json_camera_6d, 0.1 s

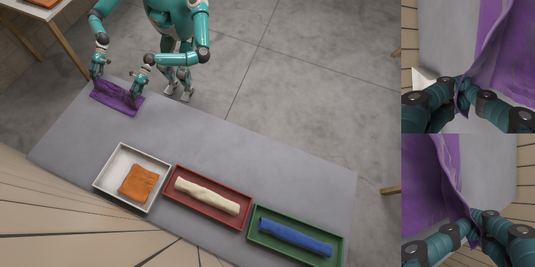R -639 -337 1272, -28 94 18, -24 11 -96, 0, tips 0 -6 146, 12 4 147, -12 4 148. L -388 -210 1220, -45 87 22, 23 -13 96, 0, tips 0 5 146, 12 -5 148, -12 -4 147. Base. Camera 1116, 2 -42 -91
{"right": {"position": [-0.639, -0.337, 1.272], "rotation": [0.929, 0.313, -0.196, -0.241, 0.113, -0.964], "gripper": 0.000, "thumb": [0.000, -0.006, 0.146], "index": [0.012, 0.004, 0.147], "middle": [-0.012, 0.004, 0.148]}, "left": {"position": [-0.388, -0.210, 1.220], "rotation": [-0.864, -0.482, 0.145, 0.234, -0.130, 0.964], "gripper": 0.000, "thumb": [0.000, 0.005, 0.146], "index": [0.012, -0.005, 0.148], "middle": [-0.012, -0.004, 0.147]}, "base": [0.000, 0.000, 0.000]}

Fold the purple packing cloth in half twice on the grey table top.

{"right": {"position": [-0.635, -0.344, 1.282], "rotation": [0.930, 0.313, -0.194, -0.234, 0.095, -0.967], "gripper": 0.000, "thumb": [0.000, 0.008, 0.140], "index": [0.012, -0.006, 0.143], "middle": [-0.012, -0.008, 0.142]}, "left": {"position": [-0.384, -0.216, 1.231], "rotation": [-0.864, -0.482, 0.147, 0.227, -0.112, 0.967], "gripper": 0.000, "thumb": [0.000, -0.008, 0.140], "index": [0.012, 0.008, 0.142], "middle": [-0.012, 0.007, 0.142]}, "base": [0.000, 0.000, 0.000]}
